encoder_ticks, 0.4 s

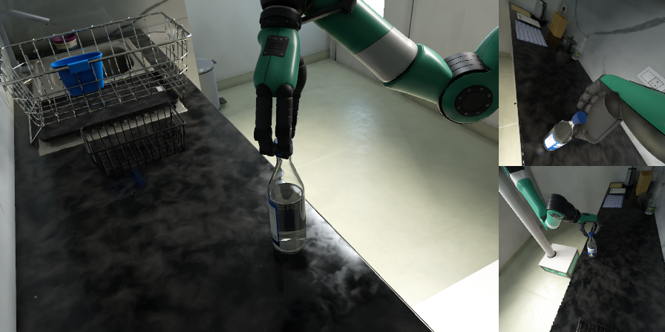R joints 33 35 97 45 -113 -52, 648 -198 243, 7 6 -100, 71 70 9, 38, tips 22 29 153, 33 87 155, 9 87 154. Camera 912 306 602, -30 -75 -58, -90 43 -10
2427,2450,3147,2564,765,1452,38,22,29,153,33,87,155,9,87,154

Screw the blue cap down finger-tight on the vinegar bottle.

2428,2451,3144,2566,765,1455,32,22,34,153,33,81,155,9,83,154
